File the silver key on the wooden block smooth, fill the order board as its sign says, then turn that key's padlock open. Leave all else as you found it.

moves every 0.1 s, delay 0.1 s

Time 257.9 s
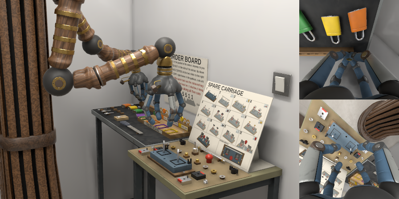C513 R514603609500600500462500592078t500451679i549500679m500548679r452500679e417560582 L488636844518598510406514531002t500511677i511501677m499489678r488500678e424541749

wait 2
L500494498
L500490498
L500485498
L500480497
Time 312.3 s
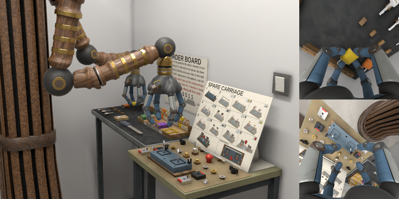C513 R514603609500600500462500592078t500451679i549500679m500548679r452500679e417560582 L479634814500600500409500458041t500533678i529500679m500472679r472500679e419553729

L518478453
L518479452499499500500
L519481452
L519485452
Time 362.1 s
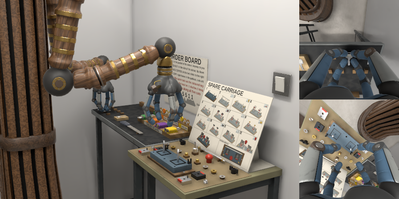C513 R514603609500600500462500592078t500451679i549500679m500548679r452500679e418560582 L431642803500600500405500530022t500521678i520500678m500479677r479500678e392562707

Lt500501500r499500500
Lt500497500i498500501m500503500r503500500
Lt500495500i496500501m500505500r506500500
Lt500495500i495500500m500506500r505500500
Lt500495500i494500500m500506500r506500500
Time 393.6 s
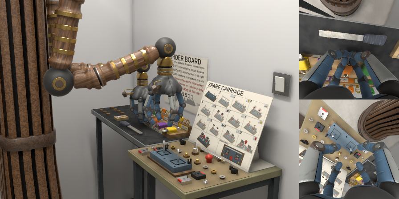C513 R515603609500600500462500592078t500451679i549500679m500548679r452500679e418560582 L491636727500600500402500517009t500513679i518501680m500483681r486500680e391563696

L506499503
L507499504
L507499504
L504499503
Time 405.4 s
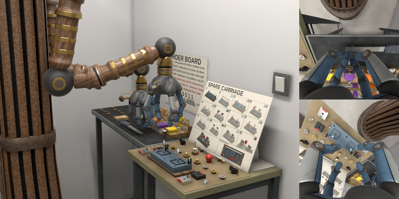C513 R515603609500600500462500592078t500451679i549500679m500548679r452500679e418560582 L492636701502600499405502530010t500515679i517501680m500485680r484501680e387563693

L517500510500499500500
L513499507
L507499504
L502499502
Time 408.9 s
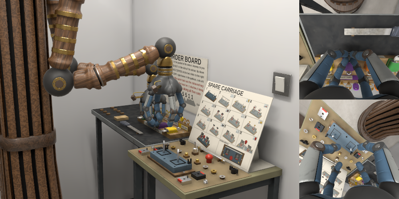C513 R515603609500600500462500592078t500451679i549500679m500548679r452500679e418560582 L505636709502600500404502529014t500518678i518500678m500484678r483500678e400562697

hold
hold
hold
L499496500
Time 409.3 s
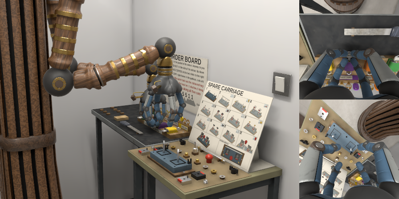C513 R515603609500600500462500592078t500451679i549500679m500548679r452500679e418560582 L505636709502600500404502529019t500520678i520500679m500481678r480500679e400562697

L497492499500500499500
L491496496502500496500
L484503492504500494500t500498500i497500500m500502500r503500500
L481507490505501492500t500496500i495500500m500504500r505500500
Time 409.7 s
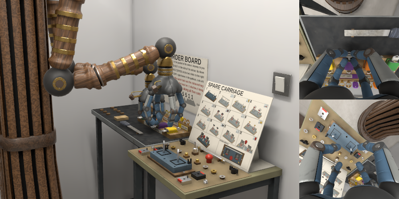C513 R515603609500600500462500592078t500451679i549500679m500548679r452500679e418560582 L502635707507600503405506529020t500520678i520500679m500480679r481500679e393563695

L482509490505501492500t500496500m500505500r505500500
L490511494504500494500t500496500i496500500m500505500r504500500
L499510499t500498499i495500498m500504498r505500498
L505506503t500499501i499500500m500502500r501500500
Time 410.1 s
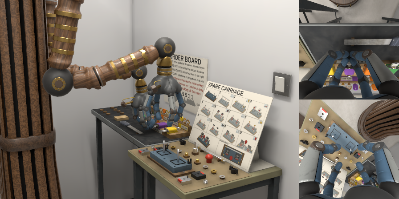C513 R514603609500600500462500592078t500451679i549500679m500548679r452500679e418560582 L498640705515599508406512530009t500515678i514500679m500486679r486500679e384563693

L507502504t500498499i497500498m500503498r504500498
L507499504t500497499i495500498m500505498r505499498
L504499503t500499500i501500501m500500501r499500501
Lr498500501
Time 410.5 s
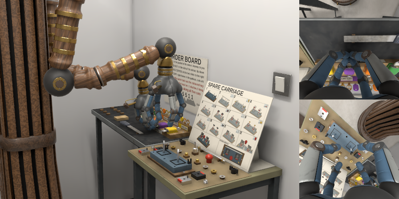C513 R515603609500600500462500592078t500451679i549500679m500548679r452500679e418560582 L501640706515599508405512530006t500514678i512500678m501488677r489500678e386563693

Lr497499501
Lm499498501r497499501
hold
R499500501t500504500i497500500m500496500r503500500 Lm498498500r497499501
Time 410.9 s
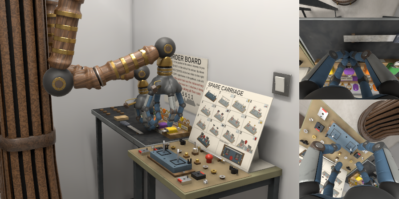C513 R515603609500600500462500592078t500451679i549500679m500548679r452500679e418560582 L501640706515599508406512530007t500514679i514501679m501487679r487501678e387563693

R499501507500499500500t500506500i494500500m500494500r505500500 L499498499
R500503515499497501500t500506500r505500500 L496495498
R501505526499493502500t500506500i494500500m500494500r505500500 L494490498499500499500r497498501
R501507537499491503500t500506500i494500500m500494500r505500500 L493486498498500498500r500499500
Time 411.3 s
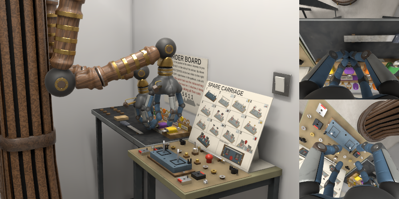C513 R515605616498600499457500590065t500458679i543500679m500542679r457500679e421561583 L500638706516598507406513530009t500514679i514500679m499485679r485500679e385563693

R501508545499490504500t500506500i494500500m500494500r505500500 L494486499495500496500m501501500r501500500
R501510550499488505500t500506500i494500500m500494500r505500500 L495488499492499494500t500503500i503500500m501498500r499501500
R501510552499487505500t500506500i494500500m500494500r505500500 L495494500489499492500t500506500i506500500m501495500r495501500
R502510552499488504500t500506500i494500500m500494500r505500500 L496500502487500491500
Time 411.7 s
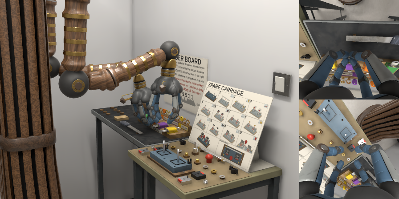C513 R516609637492600496442499581051t500465679i537500679m500535679r462500679e435563587 L498633705524597497407524527012t500516679i516500679m500484679r484500679e378563692

R502510551500488504500t500506500i494500500m500494500r505500500 L496503502485500490500
R502510551500488505500t500506500i494500500m500494500r505500500 L497503502485499490500
R502510551500488505500t500506500i494500500m500494500r506500500 L497504502485499490500
R502510551501488505500t500506500i494500500m500494500r506500500 L497504501485499490500
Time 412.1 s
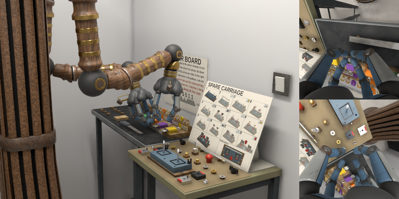C513 R517614659486599491428496569036t500473679i530500679m500529679r468500679e451563596 L498635705538590476411542519019t500520679i520500679m500480679r480500679e373562690

R501511551501489505500t500506500i494500500m500494500r506500500 L496504501485499490500
R502510551501489506500t500506499i494500499m500493499r506500499 L497504502486500490500
R502510551502488506500t500506499i494500499m500493499r506500499 L498505502487500491500
R502510551503488505500t500506500i494500500m500494500r506500500 L499507502489499492500
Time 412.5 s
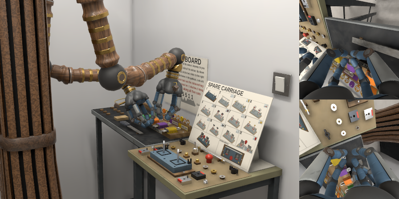C513 R517619682479597488418489555022t500480679i523500679m500521679r475500679e468558609 L497636705549577459418557508019t500520679i520500679m500480679r480500679e371562689

R502510551503489505500i495500500m500495500 L500508502492499494500
R503510551502489506500t500505500i495500500m500495500r505500500 L500508501494500497500
R502511548502489506500t500505500i494500500m500494500r506500500 L500506500
R502512544503491505500t500505500i494500500m500494500 L501505500
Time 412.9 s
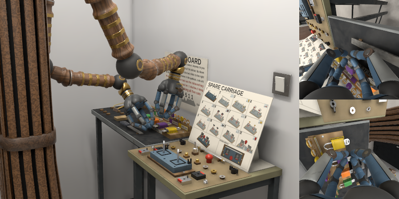C513 R518625704472595484410481540010t500486679i517500679m500516679r481500679e483548627 L498640706554570452422562502019t500520679i520500679m500480679r480500679e372562690

R502514534503493503500t500505500i494500500m500494500r505500500 L500503499
R501515523503495502500t500506499i494500499m500493499r506500499
R500515511i493500499m500493499r506500499
R500512503i493500499r506500500
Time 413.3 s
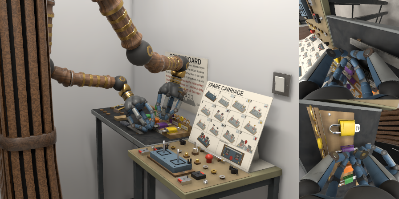C513 R519631715470594483408476532000t500491680i513500680m500511680r486500680e489539640 L498641706554570452422562502019t500520679i520500679m500480679r480500679e373562690

R500508499502500500500t500504499i493500498r506500499
R500504498r508500499
R500503498t500504498i492500496m500492496r505500497
Rt500512493i480499489m500481489r516499490
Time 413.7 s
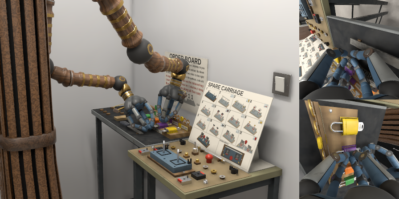C513 R519633716470594484408476532000t500491680i513501682m501511681r488501681e489539640 L498640706554570453422562502019t500520679i520500679m500480679r480500679e373562690

Rt500518489i471499482m499472482r524499484
Rt500524484i463499474m500464474r533499476
Rm500465474
Rr532499477
L499499498
L500499497
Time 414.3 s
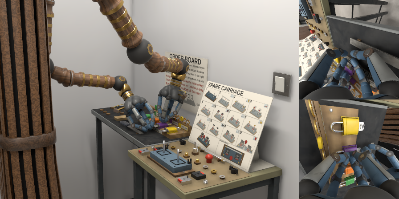C513 R519634716470594484408476532000t500493679i511501681m500509680r489501679e489539640 L498641706554570453422562502019t500520679i520500679m500480679r480500679e373562690

L500499498
hold
hold
hold
L504499501
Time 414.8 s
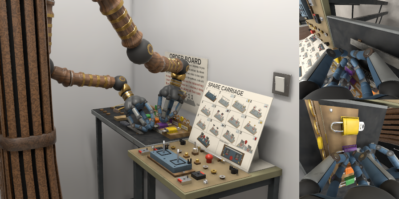C513 R519634716470594484408476532000t500493679i511501681m500509680r489501679e489539640 L498640706554570452422562502019t500520679i520500679m500480679r480500679e373562690

L509499504
L511499505
L509499503501500500500
L505498500507500503500
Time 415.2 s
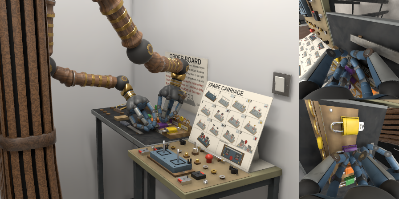C513 R519634716470594484408476532000t500493679i511501681m500509680r489501679e489539640 L502640708554570453422562502019t500520679i520500679m500480679r481501679e376563692

L503497498513500507500
Rm500466475 L502497497516500508500r498498500
L501497496517500508500r499497500
L501497497517500509500
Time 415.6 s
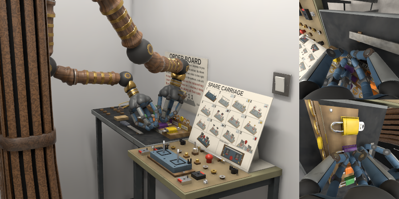C513 R519634716470594484408476532000t500493679i511501681m500509680r489501679e489539640 L503640708547582467416553513020t500520679i520500679m501480679r479502679e375563691

L501497496517500509500
L501498496518500509500
L500498496517500509500r502497499
L501498498510500505500m499500500
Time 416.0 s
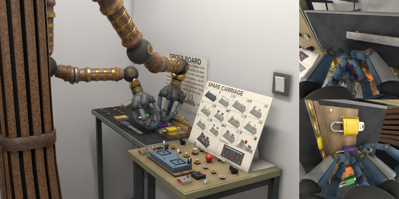C513 R519634716470594484408476532000t500493679i511501681m500509680r489501679e489539640 L503640708535593489410536524020t500520679i520500679m501480679r478500679e378563692

L500499499504500502500
Lm499501500
Lr502499499
L500499498501500500500r503499499
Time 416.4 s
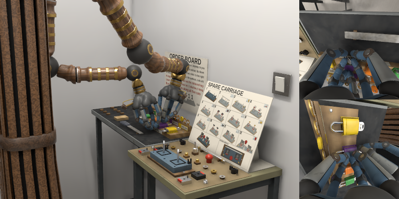C513 R519634716470594484408476532000t500493679i511501681m500509680r489501679e489539640 L503640708532595495409532527021t500520679i520500679m500479679r479499679e378563692

L500499497507500503500m499501499
L501499497514500507500
L501499496517500509500
L501499496517500509500m498502499
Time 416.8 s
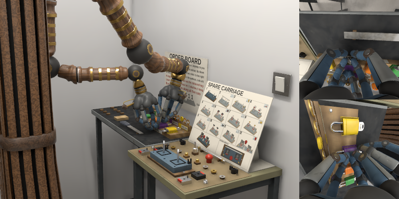C513 R519634716470594484408476532000t500493679i511501681m500509680r489501679e489539640 L503640708525596508407522530020t500520679i520500679m500479679r480499679e382563692

L501500496517500509500r503500498
L500500497518500510500
L500501498518499510500
L500502498517499509500
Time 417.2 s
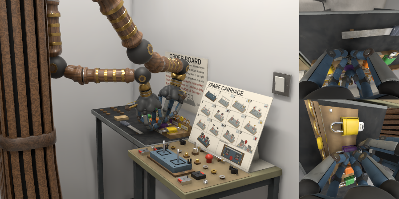C513 R519634716470594484408476532000t500493679i511501681m500509680r489501679e489539640 L503639707513594532406501534020t500520679i520500679m501480679r479501679e392563693

Rt500522485 L500502498517500509500
L499502499516500509500r504498499
L499501499510499506500
L499501500504499503500
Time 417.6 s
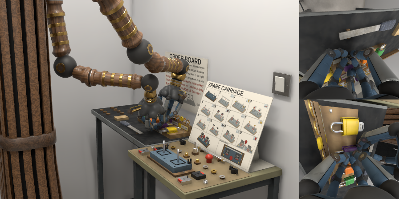C513 R519634716470594484408476532000t500493679i511501681m500509680r489501679e489539640 L503639707502584554407482532020t500520679i520500679m501480678r480501679e402562693

Lm497501501r504497498
hold
hold
hold
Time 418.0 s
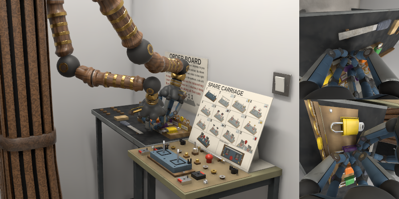C513 R519634716470594484408476532000t500493679i511501681m500509680r489501679e489539640 L503639707501584555407481531020t500520679i520500679m501480679r481500679e403562693

hold
L497500501493500496500t500503500i503500500m497498499r500498499
L496500502486500493500i502500500r499499499
L495500502484500492500t500505500i505500500m498495499r495499499
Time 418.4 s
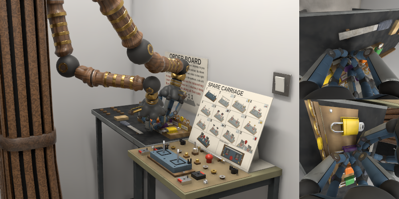C513 R519634716469594484408475532000t500493679i511501681m500509680r489501679e489539640 L503640707504587549406486532022t500521679i521500679m499479679r481499678e397563693

L496499501484500491500t500502500i502500500m499497499r497500499
L496499500483500491500t500505500i506500500m500493500r492500500
R499500498 L497499501484500492500t500502500i503500500m500495500r495500500
R499497498 L497500501488500493500t500506500i507500500m501491500r491500500
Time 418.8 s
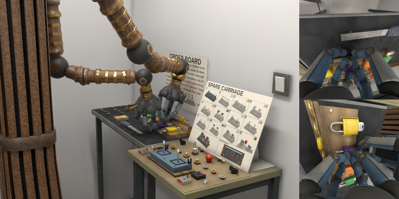C513 R519634716470594484408476532000t500493679i511501681m500509680r489501679e489539640 L502640707515595526406506533032t500526679i525500679m498474678r474499678e386563693

R500491497 L497500499492500495500t500503500i503500500m501495500r494500500
R501483494500501499500 L497500499494500497500t500507500i507500500m502491500r490500500
R502478488500502498500 L497499499495500497500m501495501r496501501
R504478476500503497500 L495497497497500498500r499501501
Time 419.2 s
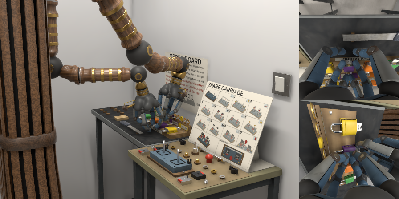C513 R519629714471594485408477533000t500493679i511501681m500509680r489501679e487543635 L501640707522597514406517531046t500532679i531500679m499466678r465499678e381563692

R507479464500505496500 L493492496t500501500m501501500
R508481455500507496500 L491485495m501503500
R509483450500508495500t500520487i468500478m499469478r528500481 L488480495500500501500
R506484448500509494500t500513491i477500485m499478485r520500487 L487475497498500503500m500502500
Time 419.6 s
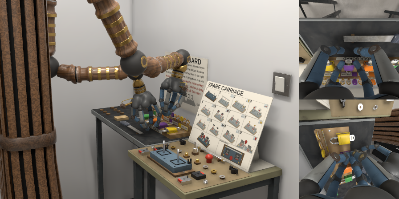C513 R523620699476596488410482540000t500493679i511501681m500509680r489501679e479553618 L498636705523597512407518531049t500534679i534500679m500465679r466500679e377563691

R502483449500511493500t500507495i486501492m499487492r511500494 L489471499497500506500
R498483451499514492500t500503497i492501495m498493495r505500497 L492469502496500508500
R495484452499516492500t500503498i492501496m498493496r505500497 L496470504495500510500t500503500i503500500m500497500r497500500
R493485452500516492500 L501474504495500511500t500508500i508500500m500491500r492500500
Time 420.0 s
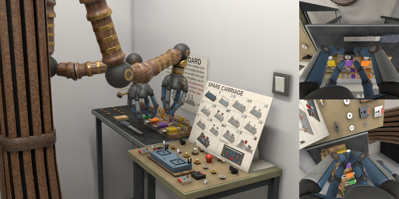C513 R524612677485599494418491557000t500491679i512501681m500510680r487501680e463560603 L493623705515599507405512530047t500534679i534500679m500466679r466500679e381563692

R492485453501517493500i492501496m499493496 L504479503495500510500t500511500i510500500m500489500r490500500
R491487456500518494500r506499497 L504485502496500508500t500508500
R488489460500518495500t500503498i493502496r505499497 L502490501498500506500
R487491464500517495500t500495500i502502498m499502498r497499499 L500495500r498500500
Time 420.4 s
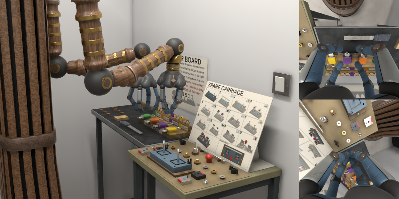C513 R522607660494600498432497574000t500491679i512501681m499510680r487500680e450563595 L494615706503600501405503530067t500544679i543500679m500457679r457500679e390563694

R487493468500516496500t500483501i523502503m499518500r481500501 L499498500499500501500
R489495476500512498500t500473500i528502499m499530499r475500500 L499499500
R492497485500508499500t500475500i526500500m500528500r475500500
R496498493t500483498i515499497
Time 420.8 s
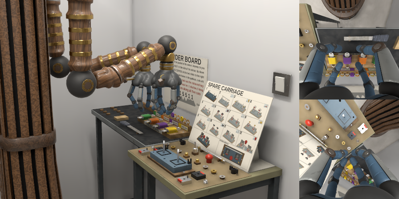C513 R517603647499600501451499587027t500476680i527502682m499523679r474500680e436563589 L494614706500600500405500530069t500545679i544500679m500455679r456500679e392563695

Rt500492499i506499499m501508500r493500500
R499500500499500500500t500497500i502499499r498500500
R499500500i500499500
Rt500501500
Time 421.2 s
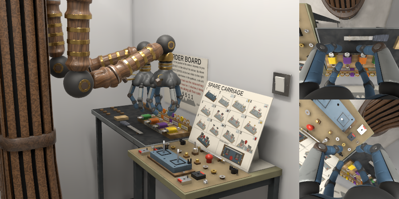C513 R516603645500600500454500589062t500459679i541501679m499541679r459500679e434563588 L495614706500600500405500530069t500545679i544500679m500455679r455500679e392563695

Rt500501500m500499500
hold
Ri499499500m501499500r501500500 L498500500
hold
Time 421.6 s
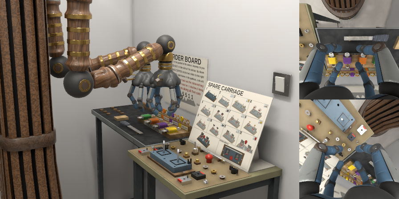C513 R516603645500600500454500589061t500460679i541501679m499540679r459500679e434563588 L494614706500600500405500530069t500545679i544500679m500455679r455500679e392563695

hold
hold
hold
hold
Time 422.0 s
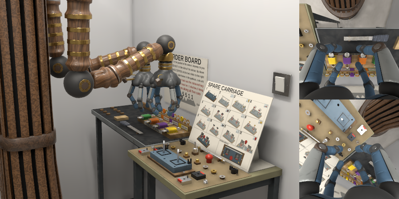C513 R516603645500600500454500589061t500460679i540500679m500540679r460500679e434563588 L494614706500600500405500530069t500545679i544500679m500455679r455500679e392563695

hold
hold
hold
hold
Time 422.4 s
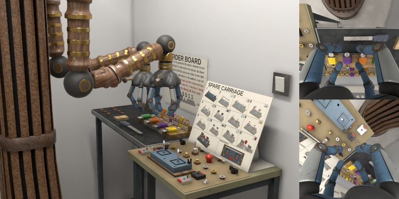C513 R516603645500600500454500589061t500460679i540500679m500540679r460500679e434563588 L494614706500600500405500530069t500545679i544500679m500455679r455500679e392563695

done
